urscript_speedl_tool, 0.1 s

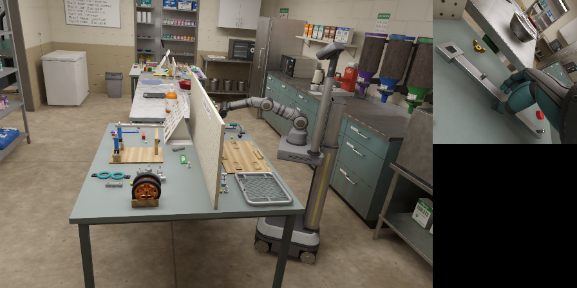R 76 812 2312, 0 100 0, -20 0 98, 31, tips 13 17 105, 18 61 105, 3 61 105. Base. Camera 831, 3 38 92, 100 -8 0

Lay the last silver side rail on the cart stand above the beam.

speedl(in_tool([0.000, 0.000, 0.000, 0.00, 0.00, 0.00]), a=5)
rq_move(157)
set_thumb([0.000, 0.000, 0.000])
set_index([0.000, 0.000, 0.000])
set_middle([0.000, 0.000, 0.000])
set_base([0.000, 0.000, 0.00])
